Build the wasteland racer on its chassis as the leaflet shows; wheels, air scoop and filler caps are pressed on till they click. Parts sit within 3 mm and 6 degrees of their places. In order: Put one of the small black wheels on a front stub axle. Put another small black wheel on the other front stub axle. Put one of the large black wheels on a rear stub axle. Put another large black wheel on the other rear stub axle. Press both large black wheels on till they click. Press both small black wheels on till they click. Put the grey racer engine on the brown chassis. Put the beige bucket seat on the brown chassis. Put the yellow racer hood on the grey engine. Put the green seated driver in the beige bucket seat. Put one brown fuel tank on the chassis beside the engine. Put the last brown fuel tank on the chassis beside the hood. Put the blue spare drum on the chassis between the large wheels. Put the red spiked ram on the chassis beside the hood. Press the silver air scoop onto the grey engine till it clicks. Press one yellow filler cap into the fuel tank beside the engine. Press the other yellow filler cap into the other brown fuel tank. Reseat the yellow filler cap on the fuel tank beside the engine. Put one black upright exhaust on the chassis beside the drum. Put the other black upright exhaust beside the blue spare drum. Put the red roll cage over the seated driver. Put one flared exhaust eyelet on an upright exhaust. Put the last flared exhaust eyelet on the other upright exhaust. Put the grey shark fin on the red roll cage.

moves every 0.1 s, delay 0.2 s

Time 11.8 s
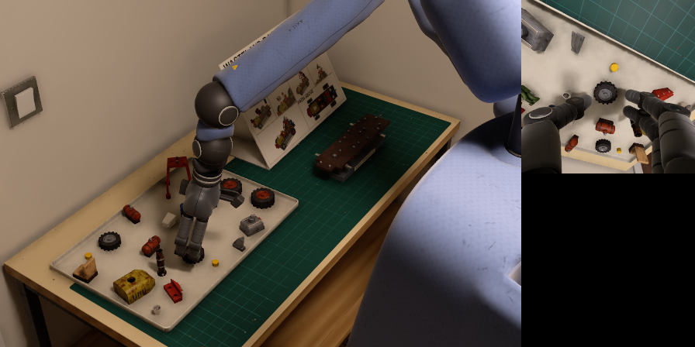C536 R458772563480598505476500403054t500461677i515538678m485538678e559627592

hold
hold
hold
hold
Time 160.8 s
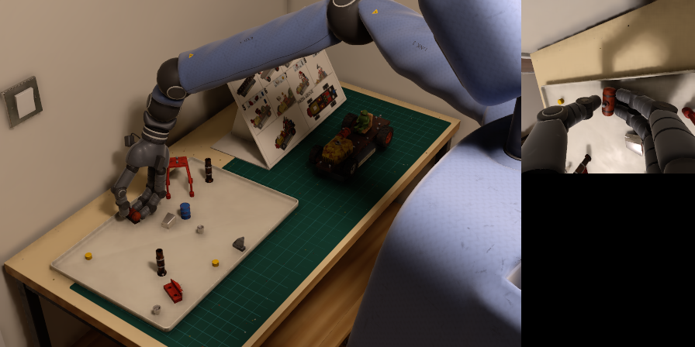C536 R419779599467590470566544560020t500478677i515520678m485521679e542649586

Rt500506497i500496498m500495498
Rt500509496i500493498m500493497
R500497498t500510496i500493498
R501491499500501500500i500492497m500492497
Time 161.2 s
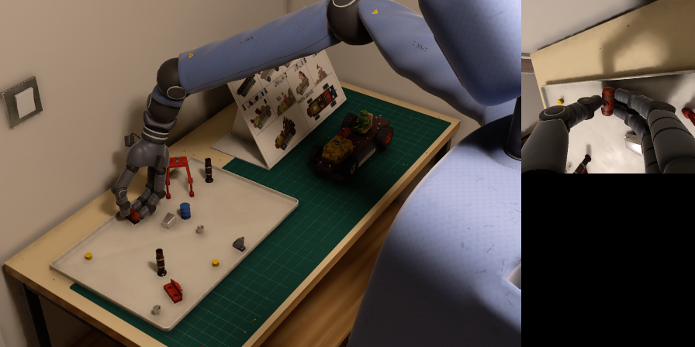C536 R419779600467590470566544560017t500480677i515519678m485519679e542649586

R505485500500502500500
R515477504500505500500
R526472508500509500500i500493498
R539470515500513500500
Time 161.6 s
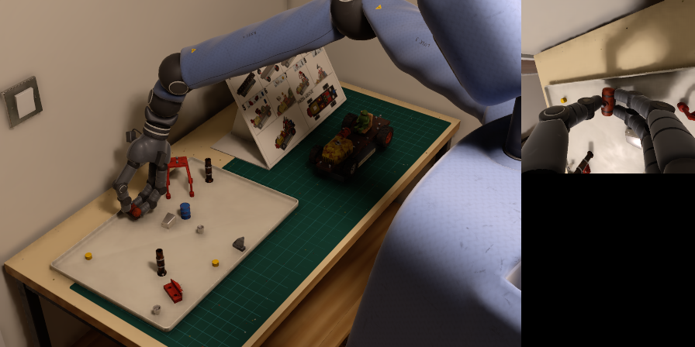C536 R421774600466590472569544558016t500480676i515518678m485519678e547645588

R547473516500515500500
R550476518500516500500
R551479518499516500500
R551481518499517499500
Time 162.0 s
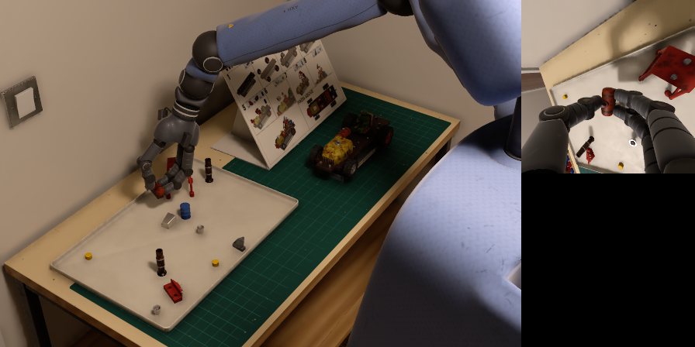C536 R437763607461590479578544545016t500480676i515518678m485519678e565639596

R552483519499517499500
R551485518500517500500
R552486519500517500500
R553487519500517499500e552494502
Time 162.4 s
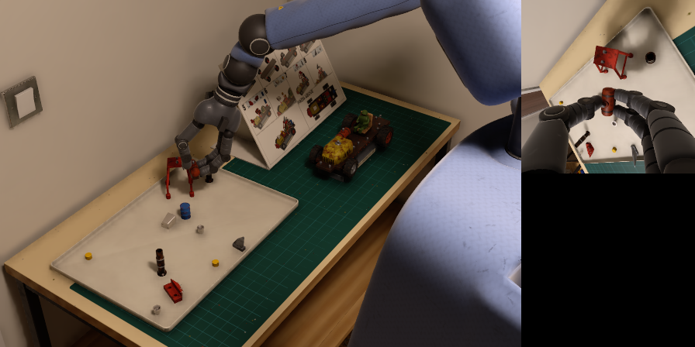C536 R459756615457590489587544523016t500480676i515518678m485519678e592635602

R553488519499517499500
R552488519500516500500
R553490519500516500500
R553491519500516499500e547501495
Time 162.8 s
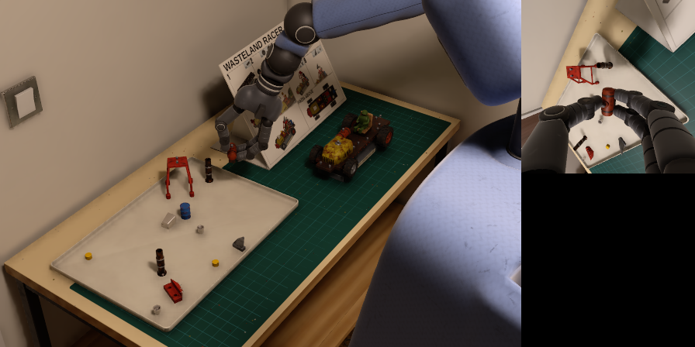C536 R482751624456590500590544500016t500480676i515518678m485519678e617632603

R552492520500516499500e545500493
R553493519500516499500e546500491
R553496519500516500500e545505490
R552495520500515500500e544506489
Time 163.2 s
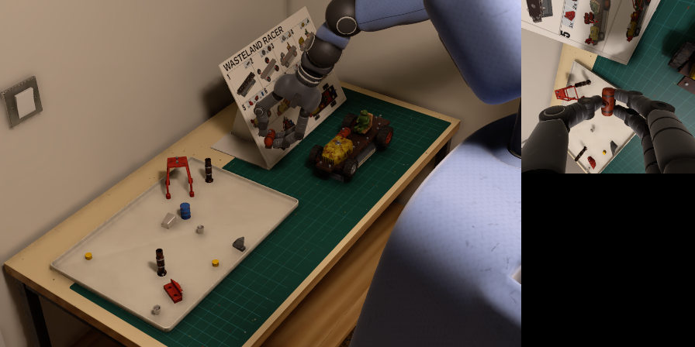C536 R505748633457590510587544479016t500480676i515518678m485519678e639632600

R553498519500515499500e542506488
R553500520500514499500e540507487
R552503520500513499500e537510487
R552508519500511499500e537512486
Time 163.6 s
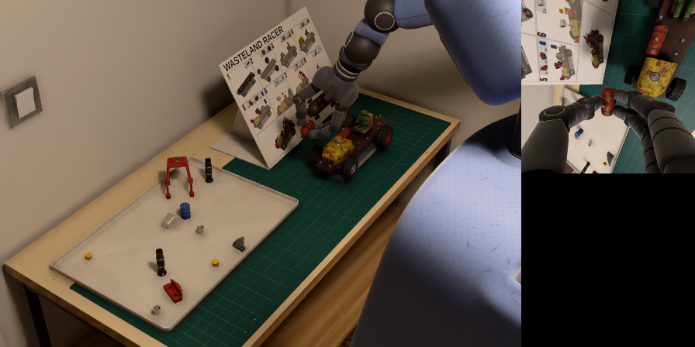C536 R531748643460590520579545458016t500480676i515518678m485519678e663635593

R550512518500510500500e534513486
R543519516500507500500e525512489
R534524513
R520524507
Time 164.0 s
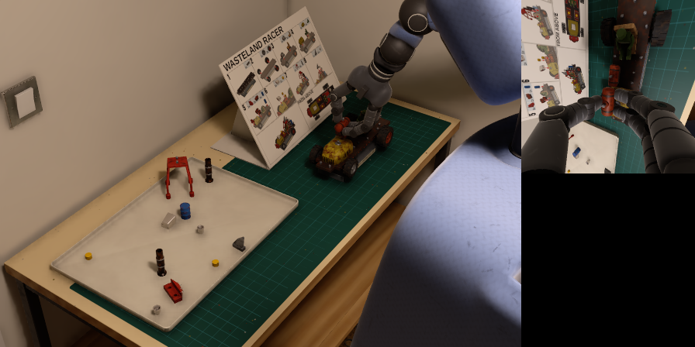C536 R552753651464590525573544447016t500480676i515518678m485519678e677639587

R509518503
R501510499
R499502498
hold
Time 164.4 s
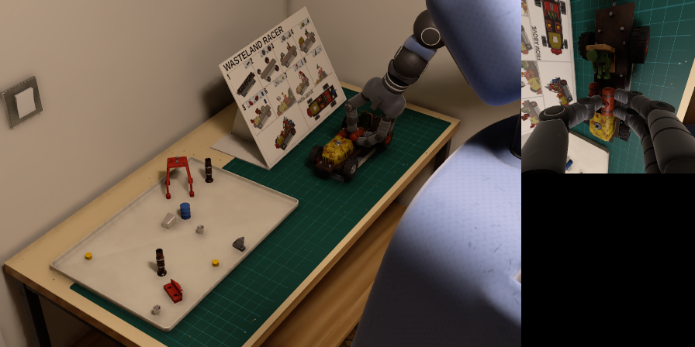C536 R557762653464590525573544447016t500480676i515518678m485519678e679642586

hold
hold
hold
hold
hold
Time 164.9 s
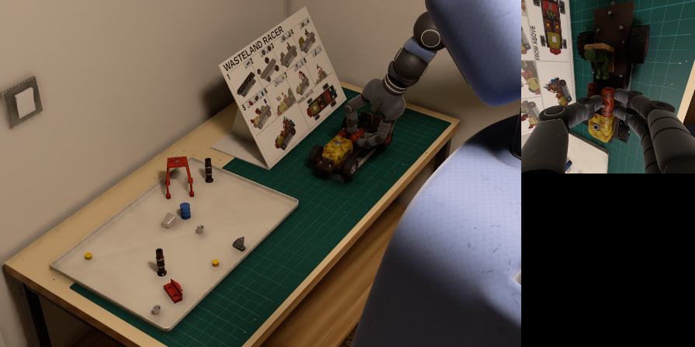C536 R557762653464590526573544447016t500480676i515518678m485519678e679643586

R500500499500500498500
R499501499499501497500
R499502499
R500504499500500499500e497505502
R501504498e499509501
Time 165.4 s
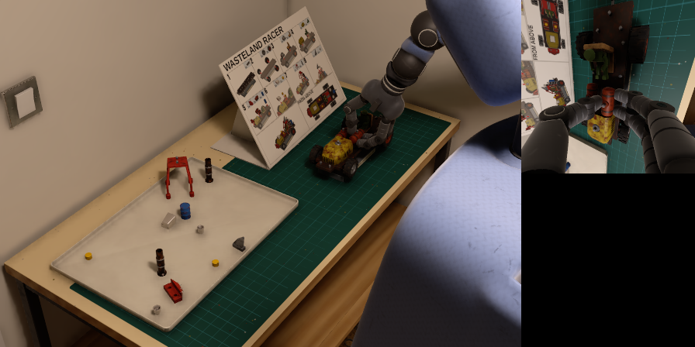C536 R557763653466591525573542446016t500480676i515518678m485519678e677642588

R500503498e499509501
Re499508501
R500499499
hold
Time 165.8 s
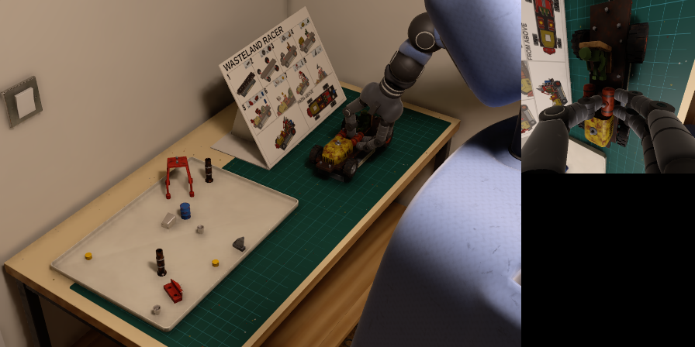C536 R557765653467591525574541447016t500480676i515518678m485519678e677645588

hold
Rt500507497i500495498m500494498
Rt500502499i500498499m500498499
Rt500499500i500501500m500501500
Rt500498500i500502500m500502500
Rt500497500i500504500m500504500
R499496498t500496500i500505500m500505500
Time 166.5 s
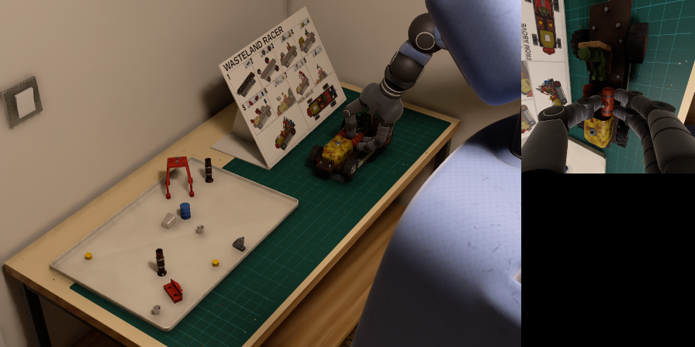C536 R557765653467591525574542447018t500479676i515519678m485519678e677645588

R498487496t500496500i500504500m500504500
R495476493499501499500t500498500
R482469486498502498500
R467469480497503497500i500501500
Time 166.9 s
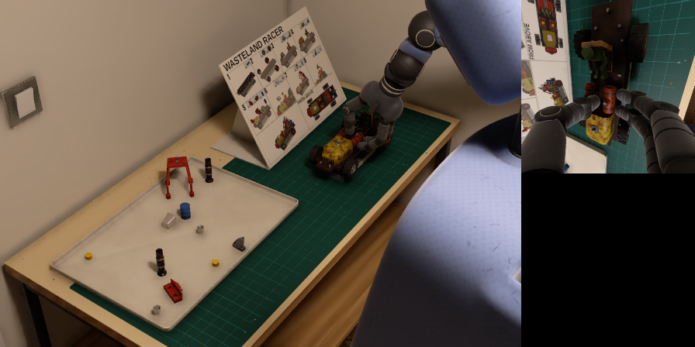C536 R557761652467591525573541446028t500474676i515524678m485524678e677644587

R455476476496504495500e455484519
R449483474495504495500e444482521
R446489473495505495500e439484520
R447494473495505495500e437489518
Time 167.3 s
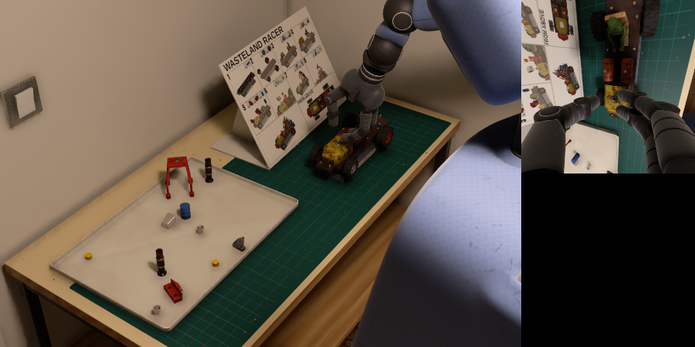C536 R543752644472594522572535441028t500474676i515525678m485524678e668640592

R447496473496505495500e437491515
R447498473496504495500
R446500473495504495500
R446502473495505495500
